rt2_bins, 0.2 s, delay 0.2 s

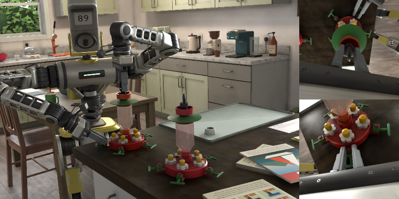R 426 -43 32, 19 80 -57, 97 -23 0, 15. L 448 42 230, -1 -1 -100, -100 2 1, 24. Base. Camera 1742 -346 486, -91 34 -22, 36 93 -5

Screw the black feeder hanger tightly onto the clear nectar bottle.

0 128 128 128 128 128 128 254 128 128 128 128 126 46 225 128 128 128
